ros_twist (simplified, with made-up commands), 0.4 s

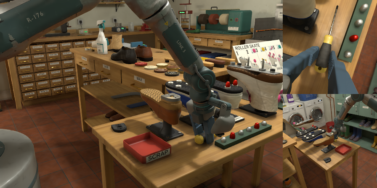R 655 -324 16, 30 -7 -95, -35 -94 -4, 32. Camera -144 -575 447, 79 53 -31, 55 -84 -3

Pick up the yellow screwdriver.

twist: {linear: {x: -0.018, y: 0.004, z: 0.082}, angular: {x: 0.02, y: 0.06, z: 0.03}}
gripper: {position: 0.023}
